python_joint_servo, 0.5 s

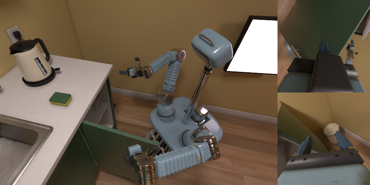R joints -9 -38 -1 139 -87 77 -72, 272 -468 798, 34 -85 -41, -93 -26 -25, 80. L joints 5 30 24 54 14 94 6, 552 105 830, -6 -71 -70, -18 -68 71, 0. Torso joints 190. Camera 689 388 1555, -37 -58 -72, -85 52 2
right.servo_j([-0.152, -0.665, -0.013, 2.419, -1.522, 1.348, -1.258])
right.gripper.move(0.080)
left.servo_j([0.086, 0.530, 0.414, 0.942, 0.238, 1.644, 0.099])
left.gripper.move(0.000)
torso.move(0.190)

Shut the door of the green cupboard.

right.servo_j([-0.152, -0.661, -0.008, 2.417, -1.518, 1.353, -1.256])
left.servo_j([0.084, 0.530, 0.414, 0.933, 0.237, 1.651, 0.103])
